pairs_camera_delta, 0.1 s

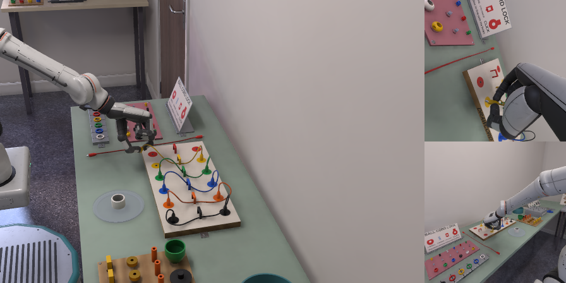R -233 35 1676, 28 95 15, 80 -32 51, 0, tips 24 52 154, 26 79 157, 9 64 89, -14 61 79, -31 59 72. Base. Camera 1002, 4 -85 -53

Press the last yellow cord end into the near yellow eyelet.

position x=+3 y=-1 z=+0 rotation rx=-1.2 ry=+1.5 rz=-0.7 grip=+1 thumb thumb_x=+2 thumb_y=+7 thumb_z=-3 index index_x=+1 index_y=-7 index_z=-4 middle middle_x=+0 middle_y=+0 middle_z=-1 ring ring_x=+0 ring_y=+0 ring_z=+0 little little_x=+0 little_y=+0 little_z=-1 | base forward=+0 left=+0 turn_left=+0.0
